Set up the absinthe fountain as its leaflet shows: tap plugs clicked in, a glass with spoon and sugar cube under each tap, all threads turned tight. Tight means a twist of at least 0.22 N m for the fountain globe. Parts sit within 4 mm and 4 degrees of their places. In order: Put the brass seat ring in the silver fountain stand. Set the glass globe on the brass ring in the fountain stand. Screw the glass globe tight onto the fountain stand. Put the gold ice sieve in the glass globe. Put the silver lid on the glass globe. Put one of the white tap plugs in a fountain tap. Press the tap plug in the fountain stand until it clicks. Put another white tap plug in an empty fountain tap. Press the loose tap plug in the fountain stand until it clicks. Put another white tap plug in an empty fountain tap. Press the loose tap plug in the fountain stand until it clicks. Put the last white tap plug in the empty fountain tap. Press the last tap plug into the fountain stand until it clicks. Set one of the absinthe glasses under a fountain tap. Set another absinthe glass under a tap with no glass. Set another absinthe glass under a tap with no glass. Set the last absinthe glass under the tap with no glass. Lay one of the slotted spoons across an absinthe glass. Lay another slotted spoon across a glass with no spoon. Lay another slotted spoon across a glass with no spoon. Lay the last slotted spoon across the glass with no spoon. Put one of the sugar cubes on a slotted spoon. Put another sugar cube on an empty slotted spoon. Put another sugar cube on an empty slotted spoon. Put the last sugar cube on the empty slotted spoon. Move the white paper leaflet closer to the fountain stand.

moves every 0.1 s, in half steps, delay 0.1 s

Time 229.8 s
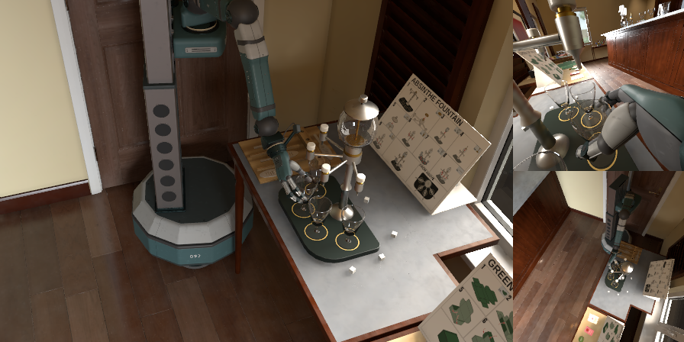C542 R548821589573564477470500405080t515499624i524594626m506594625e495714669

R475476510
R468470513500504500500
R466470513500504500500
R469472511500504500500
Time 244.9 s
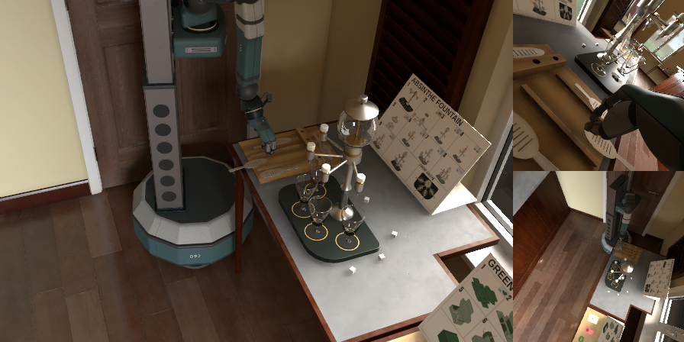C542 R519837652505600503548500412000t522537625i522555625m506535576e497697678

R474488488500508500500
R457504482500512500500
R446514476500516500500
R448516476500516500500
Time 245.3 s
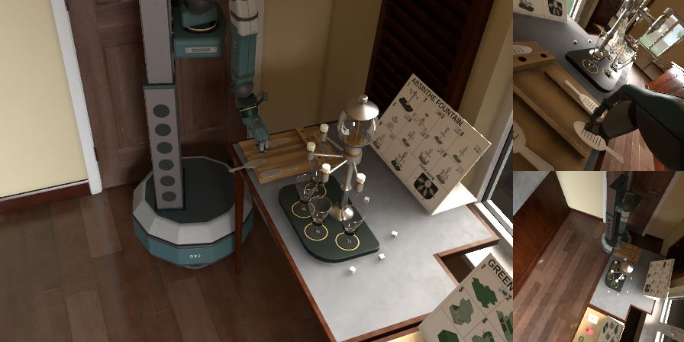C542 R513835649505600502542500409000t522537625i522555625m506535576e493694678

R454512479500514500500
R470506488
hold
hold
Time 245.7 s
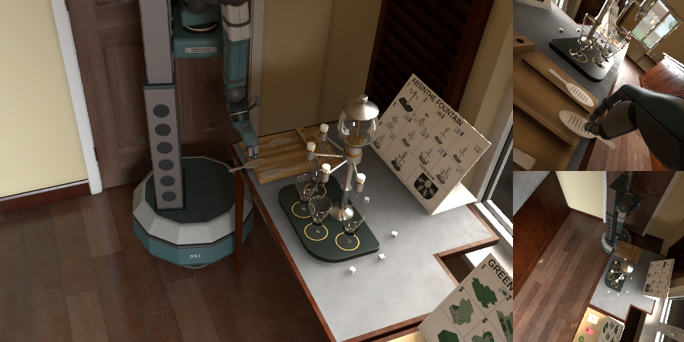C542 R505837646505600502535500406000t522537625i522555625m506535576e488697674

hold
hold
Rt498490500i498512500m501509499
R500502500t497485495i495521489
R502512500t496483487i495521482m500507499
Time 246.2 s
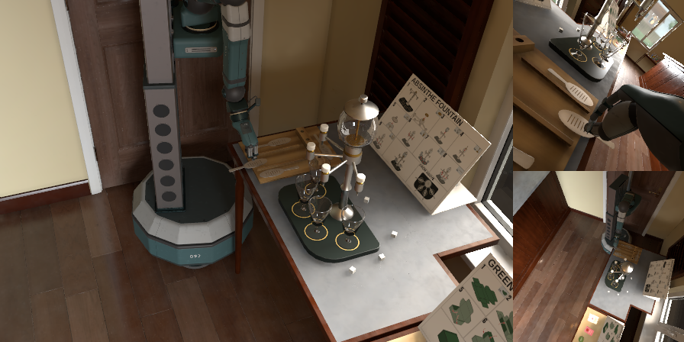C542 R505837646505600502535500406002t521533625i521561625m506539575e487697673

R502522498t495486483i496513484
R502530498i498507493
R502534500t498497492i499503500
R502532502i500499500
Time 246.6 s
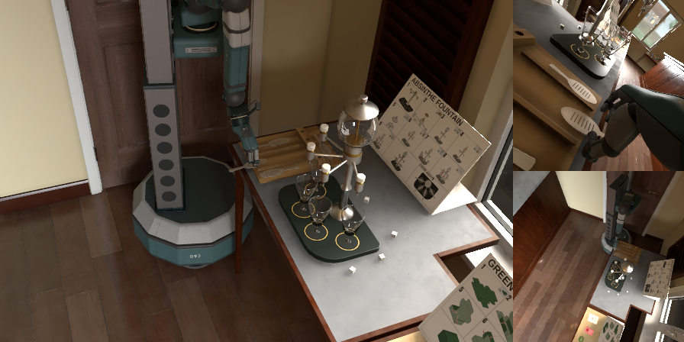C542 R505843645505600502535500406028t516517608i516578608m506543574e488701671

R502524500
R500518500
R500514500
R500510500
